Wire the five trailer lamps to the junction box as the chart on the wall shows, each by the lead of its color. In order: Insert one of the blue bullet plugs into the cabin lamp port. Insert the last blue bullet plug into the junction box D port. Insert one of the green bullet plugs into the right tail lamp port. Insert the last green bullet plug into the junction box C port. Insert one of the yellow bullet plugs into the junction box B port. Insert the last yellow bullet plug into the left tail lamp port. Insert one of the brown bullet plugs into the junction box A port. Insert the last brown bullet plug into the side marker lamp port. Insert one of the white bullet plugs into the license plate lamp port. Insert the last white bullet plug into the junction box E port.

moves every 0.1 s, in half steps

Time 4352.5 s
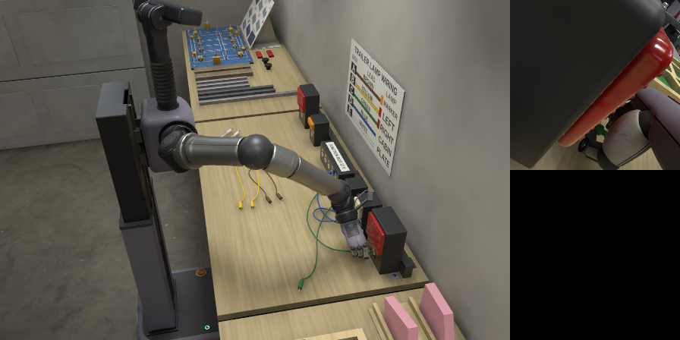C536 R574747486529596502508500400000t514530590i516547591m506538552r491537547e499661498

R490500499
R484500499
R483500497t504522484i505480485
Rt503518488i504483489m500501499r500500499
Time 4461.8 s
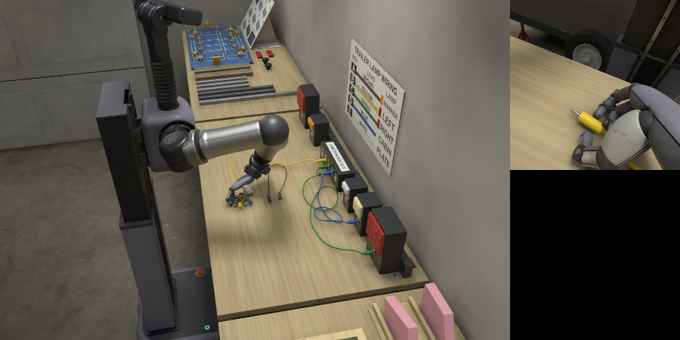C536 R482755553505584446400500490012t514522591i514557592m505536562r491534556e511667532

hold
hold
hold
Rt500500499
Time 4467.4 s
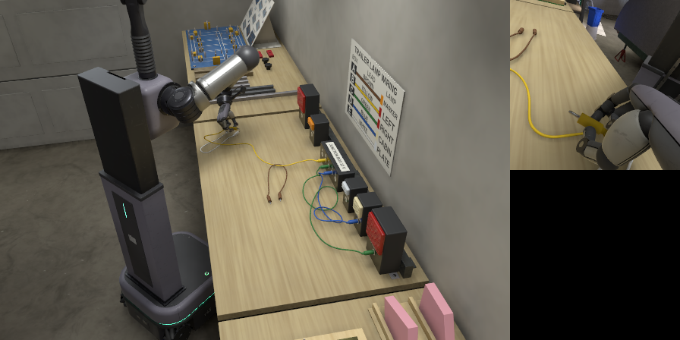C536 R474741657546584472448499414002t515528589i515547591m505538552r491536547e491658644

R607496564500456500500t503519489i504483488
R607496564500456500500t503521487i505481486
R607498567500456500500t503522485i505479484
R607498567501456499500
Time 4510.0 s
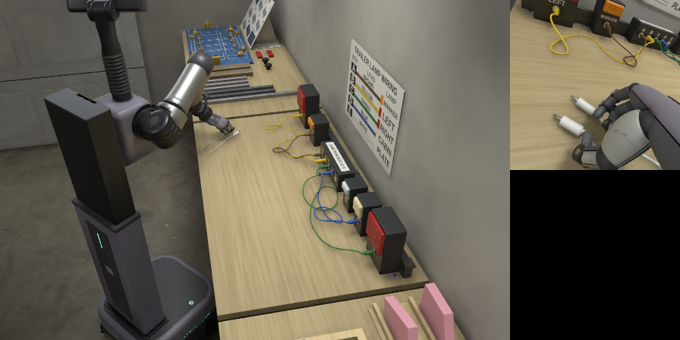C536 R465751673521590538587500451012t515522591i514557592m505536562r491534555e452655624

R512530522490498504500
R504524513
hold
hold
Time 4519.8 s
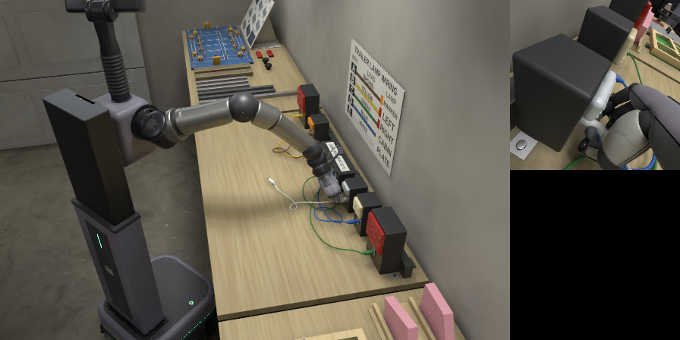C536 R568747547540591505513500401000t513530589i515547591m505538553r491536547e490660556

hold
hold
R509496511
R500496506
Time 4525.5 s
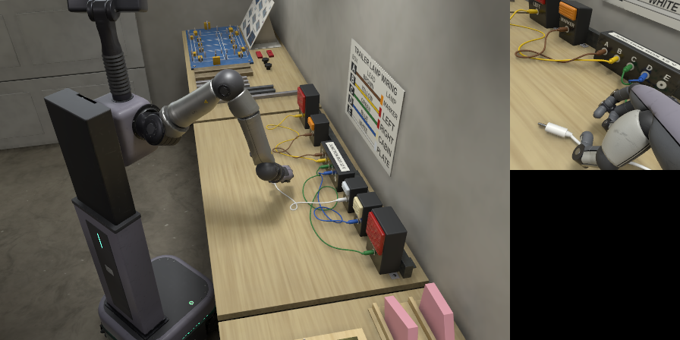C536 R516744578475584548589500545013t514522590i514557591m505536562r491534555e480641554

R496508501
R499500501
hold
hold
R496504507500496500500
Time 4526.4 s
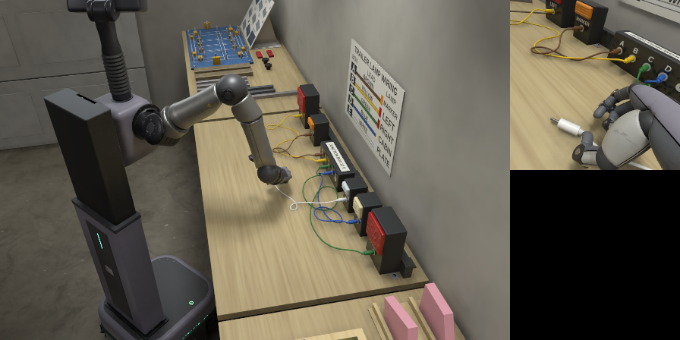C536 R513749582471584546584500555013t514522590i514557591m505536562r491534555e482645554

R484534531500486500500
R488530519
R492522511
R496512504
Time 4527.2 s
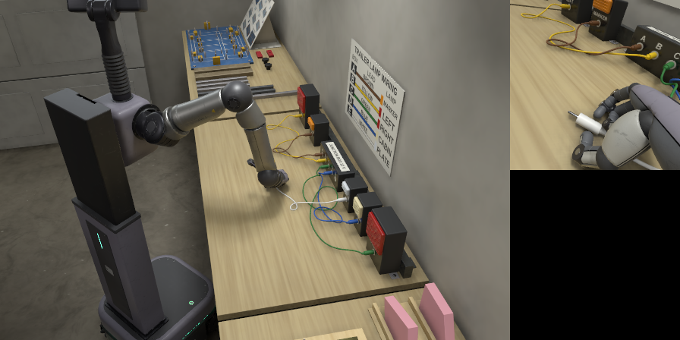C536 R511755586468584544580500560012t514522590i514557591m505536562r491534555e485650553

hold
R497500500m500501501
hold
hold
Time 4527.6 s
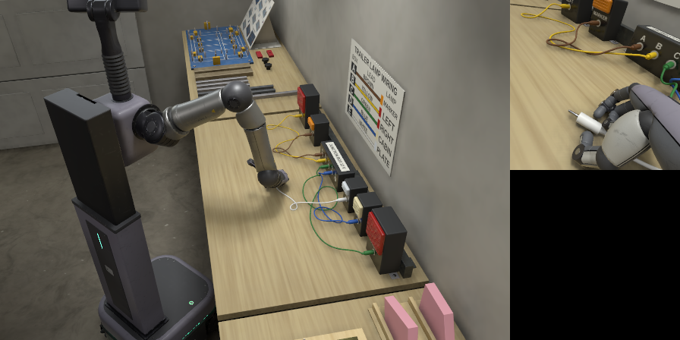C536 R511755586468584544580500560013t515522590i514557591m505537562r491534555e485650553

Rm500500501
Rt500501500i500499500
Rt500504500i500496500
hold
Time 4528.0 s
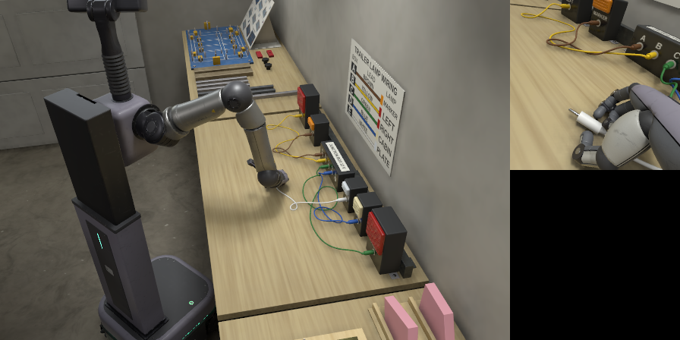C536 R511755586468584544580500560012t515522590i514557591m505537562r491534555e485650553

Rt500504500i501496500
Ri501495500
hold
Rt499497500i500495500
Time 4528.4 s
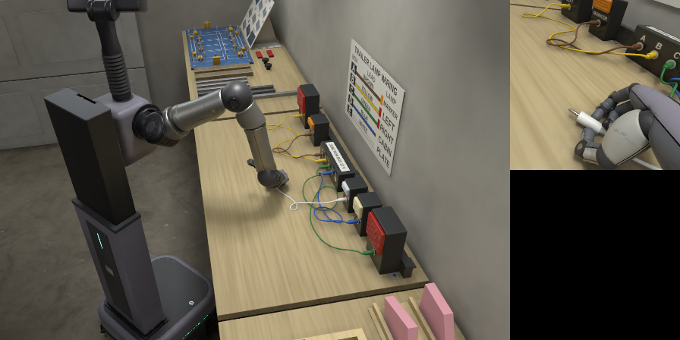C536 R511755586468584544580500560005t515527590i515551591m505537562r491534555e485650553

Ri500495500
Rt501505498i501495497m500500499r500500499
R499500501t502516493i503488491m500500497r500500497
Rt503524487i504482485
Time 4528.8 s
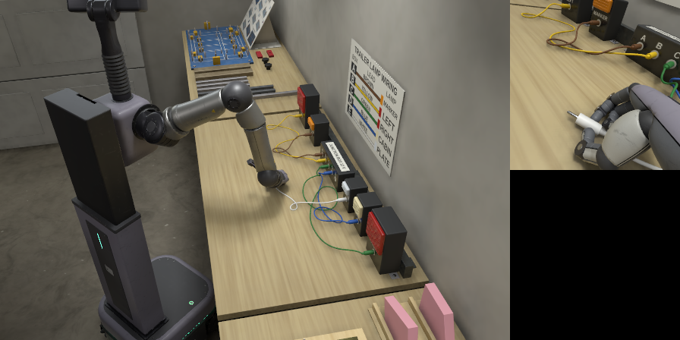C536 R511756586468584544580500560002t515527589i516547590m505537561r491534554e485650553

R499496501t503520488i504484488m500500497
R499490501t502516492i503486492m500500497r500500498
R499472501r500500498
R499450501m500500497r500500498
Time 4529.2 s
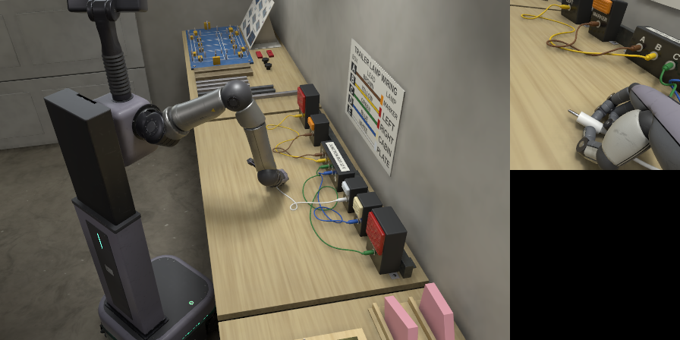C536 R511754586468584544580500560001t515529590i516547590m505537558r491534551e485649554

R508434497504514493500t501511494i502489494r500500498
R522426491510532481500t501509495i502490495m500500498r500500498e463448501
R537432485514550471500m500500498r500501498e470458510
R545442479515560464500m500500498r500501498e479472513
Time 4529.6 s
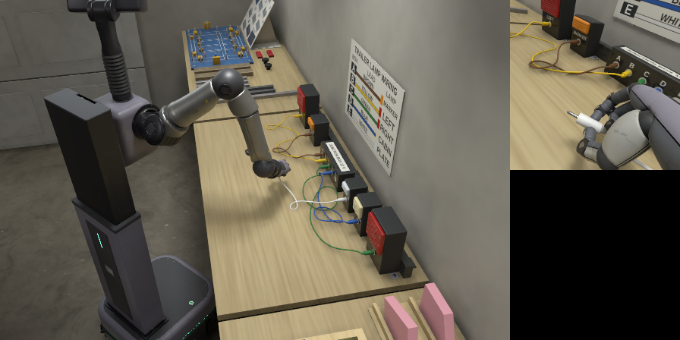C536 R515742585483584552588490546002t514528590i516547591m505537555r491534549e479640556

R549456478511568466500t502512494i502489493m500500498e483480495
R549464478507572470500t502515492i503486491m500501498r500501499
R545474479502576480500t502517490i503484489r500501499
R543482481500578489500t503518489i503484488
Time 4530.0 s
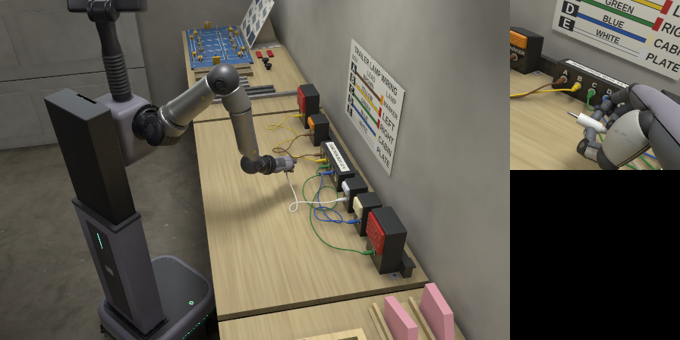C536 R525735581521581555596471505001t514528589i516547591m505538553r491536547e476637556

R541492484499578499500t503517491i503485490
R538498484500578508500t504518489i504483488
R535504484505578515500t504520487i504481486
R534506485509576520500t504519489i504483488
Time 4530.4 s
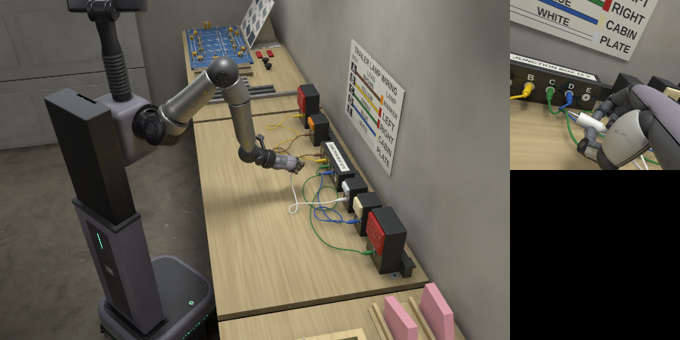C536 R533735578542582540588474461001t514529589i516547591m505538552r491536547e476635565

R529510487513576521500t503520487i504481486
R528512488517574522500t504521486i505480485
R527514490522574521500
R525516491524572518500
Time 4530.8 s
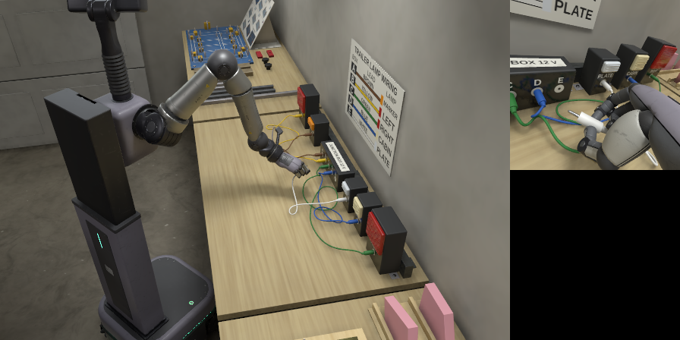C536 R538737575546584528564490424001t515529589i516547591m505538552r491536547e474635578

R528518491527572515500e497526581
R534520494530570512500e509532551
R548526499527562509500e530540507
R564538506523550505500
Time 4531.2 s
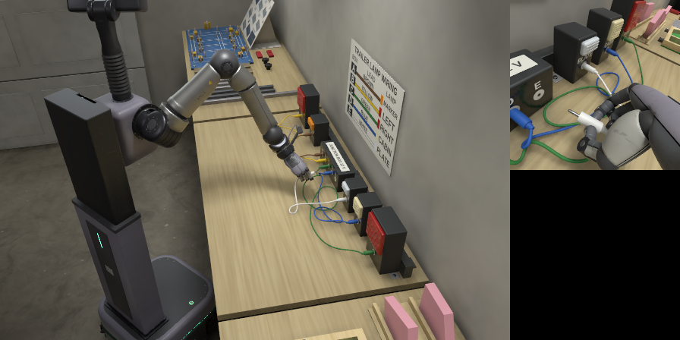C536 R545741574549584522528508404000t515529589i516547591m505538552r491536547e476640587

R564540503516534504500
R550534503509520503500
R528518502
R511506503t503517490i504483488
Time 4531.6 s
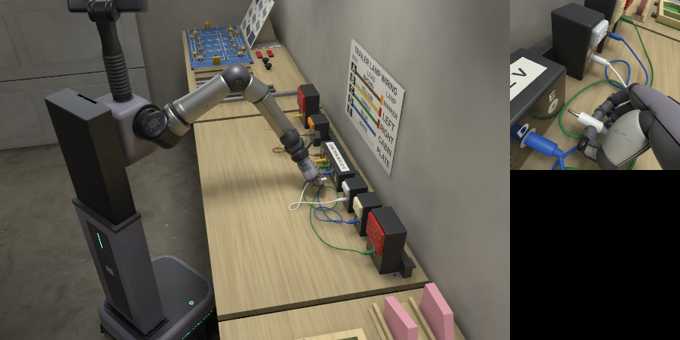C536 R555747574551584520512516402000t515529589i516547591m505538552r491536547e483649582

Rt502513493i503487492m500500499r500501499
Rt501509496i502490495
R499498499
hold
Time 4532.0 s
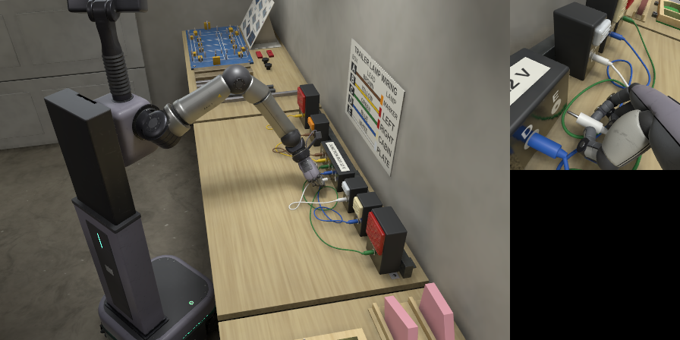C536 R555747575551584520512516402002t514528589i515547591m505538551r491537546e484649582

hold
hold
R497496500
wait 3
R500498500500500503500
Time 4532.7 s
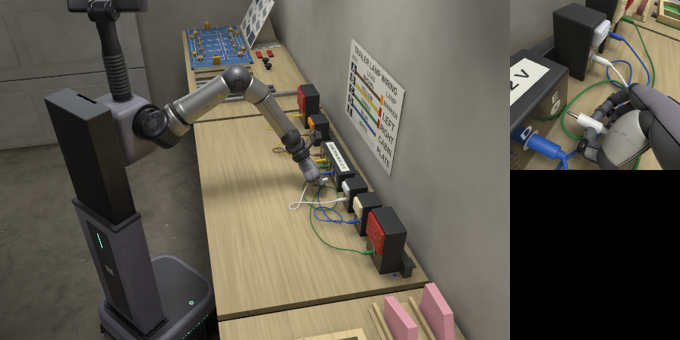C536 R555747574551584520512516402002t514528589i516547591m505538551r491537546e484649582

R501498501499502507500
R504496501499504513500
R507496501497504517500
R510496501499504516500
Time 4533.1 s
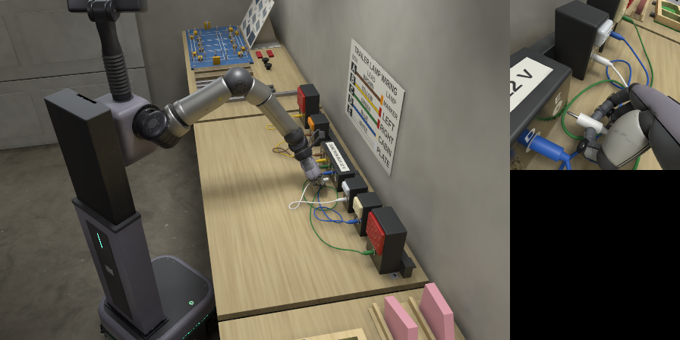C536 R556747574546587518510515402002t514528589i516547591m505538551r491537546e485650577

R510498501499504513500
R511498503
R511498503
R510498504
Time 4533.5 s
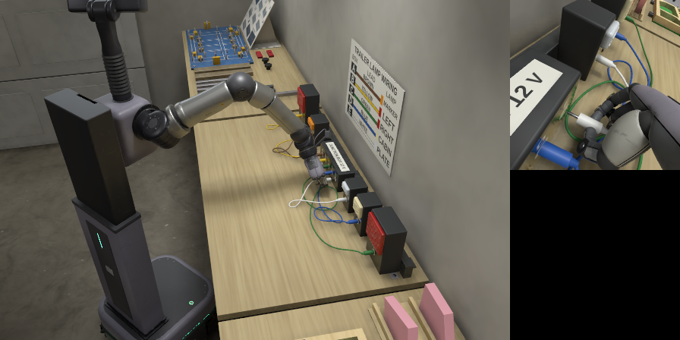C536 R558747575541590517507515401002t514528589i516547591m505538551r491537546e487653574

R509498503
R506498503
R504498501
hold
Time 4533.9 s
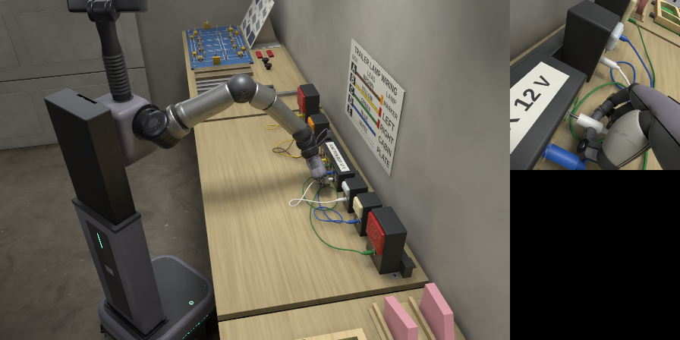C536 R560747575541590517507515401002t514528589i516547591m505538551r491537546e488654574

R501498501
Rt503513494i502488492m500500501r500499501
Rt503515492i503486490
Rt504517491i503484488
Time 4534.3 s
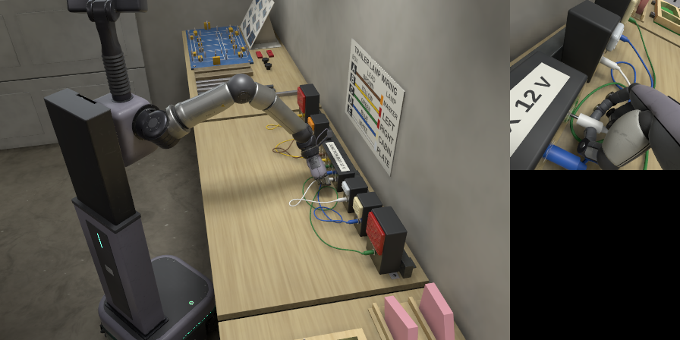C536 R560747575541590517507515401001t514529589i516547591m505538552r491536547e488654574

Rt504520488i503481485
R504498504t505522486i505480484
R510498504
R514498508t505523485i505478483
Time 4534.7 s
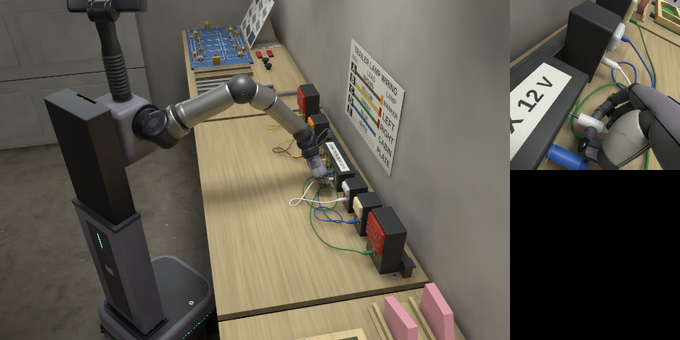C536 R560747575541590517507515401001t514529589i516547591m505538552r491536547e488654574

R517498508t505523486
R519496510
R520496511
R520498514
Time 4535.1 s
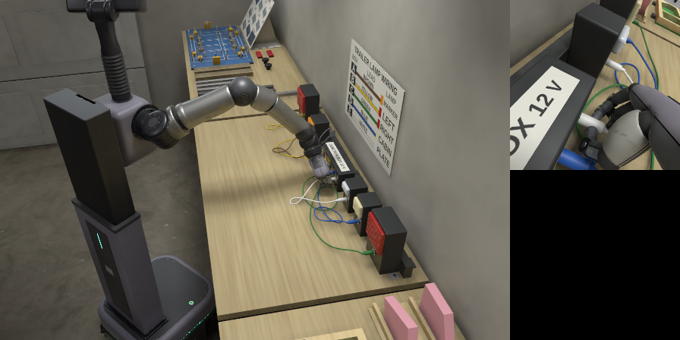C536 R562747576541590517507515401000t513530589i515547591m505538552r491536547e489657574

R519496512
hold
R514496511
R507496507
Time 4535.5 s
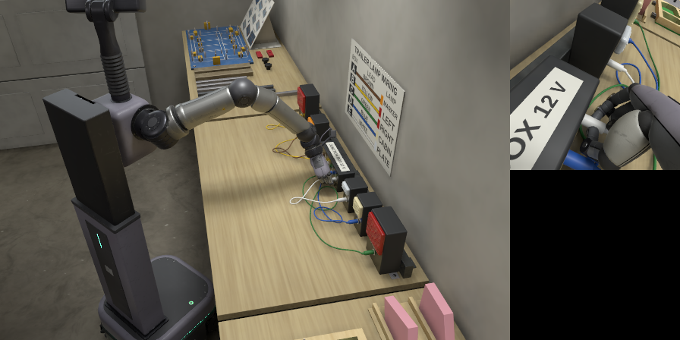C536 R563748576541590516506515401000t512531588i515548592m505538552r491536547e489658574

R500496503
R496496499
R491496497
R491496497
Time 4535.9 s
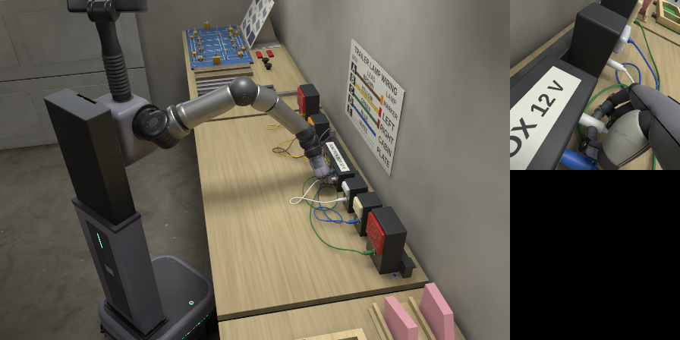C536 R562748576541590517507516401000t514530589i515547592m505538552r491536547e489656574

R494496497t504522485
R500496500
R503496503
R503496503
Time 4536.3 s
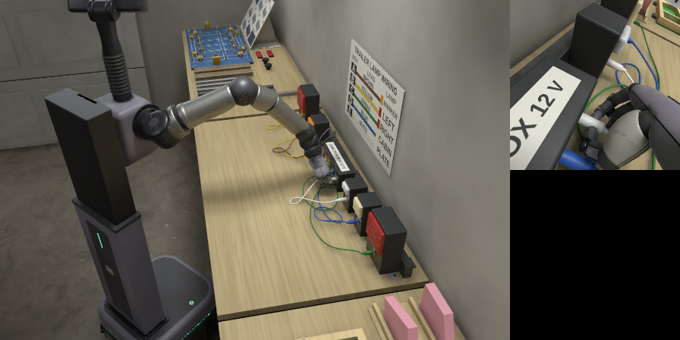C536 R563748576541590517507515401000t513530589i516547592m505538552r491536547e489656574

hold
hold
R499498501
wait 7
Rt505521486i505479483
Rt502511494i502488493
Rt500499500i500499500
Rt500498500i500501500
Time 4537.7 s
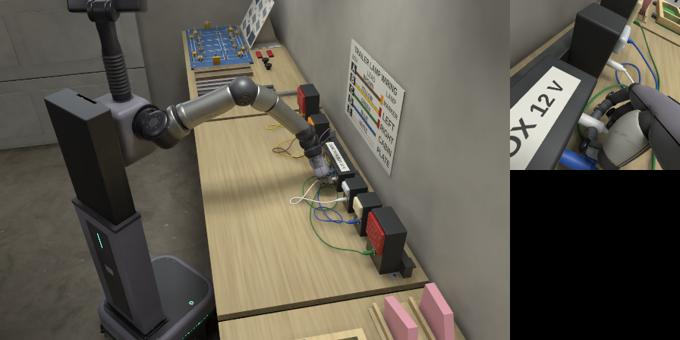C536 R562747576541590517507515401001t513529589i516548592m505538552r491536547e489656574

Rt500497500i499502500
Rt500497500i499503499
Rt500493501i499508499m500499503r500499502
Rt501491501m500498506r500498505
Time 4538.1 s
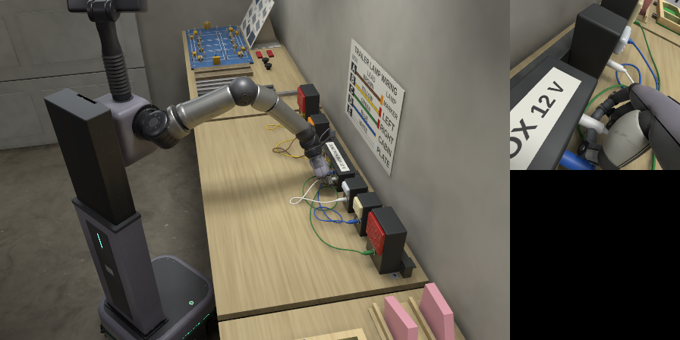C536 R563747576541590517507515401006t513527589i515553592m505538553r491536547e489656574

Rt501491502i499504500m500498506r500498505
Rt502491502m500500506r500499505
Rt501492502r500500504
R494496506t501492502m500501503
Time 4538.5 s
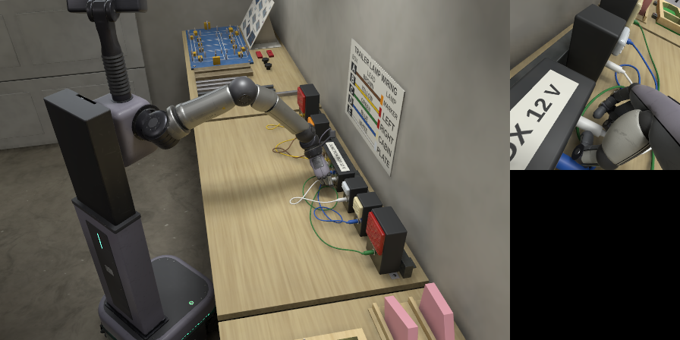C536 R563747575541590517507516401012t515522590i514557592m505536560r492534554e489656573

R490488507500500497500
R477472503500500492500t499494501
R460454495498502487500t499499500
R440440490497502483500t499505500
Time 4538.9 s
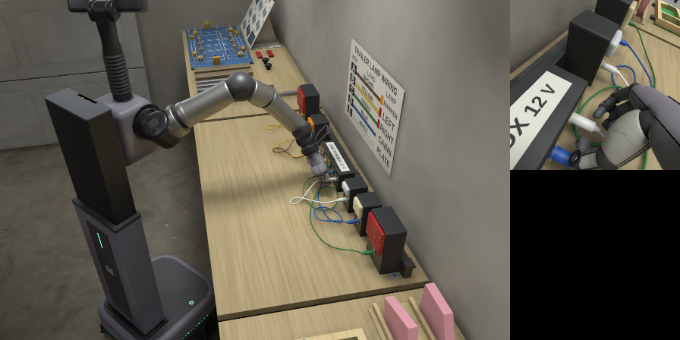C536 R560743576544588517508515402019t515515591i514557592m505537562r491534555e486650574

R425432486494504483500t499506499
R412430485491504483500t500505499
R408430483490504485500
R405432483488502483500e416430544
